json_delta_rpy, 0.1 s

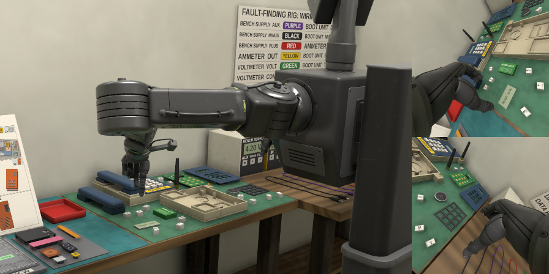R 434 -283 118, 0 0 -100, 98 17 0, 81, tips 13 -10 103, 18 89 104, 3 90 105, -11 90 102, -24 88 86. L 440 251 104, -1 0 -100, -85 52 1, 58, tips 12 -5 105, 20 -76 106, 6 -75 105, -9 -34 55, -18 -33 50. Base. Camera -624 1063 526, 70 -68 -21, -69 -72 5

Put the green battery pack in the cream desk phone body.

{"left": {"position": {"x": 2.0, "y": -13.2, "z": -5.0}, "rotation": {"roll": 0.0, "pitch": 0.0, "yaw": -7.4}, "grip": 0.67, "thumb": {"thumb_x": 0.0, "thumb_y": -3.0, "thumb_z": -0.6}, "middle": {"middle_x": 0.0, "middle_y": 2.2, "middle_z": 0.0}}}
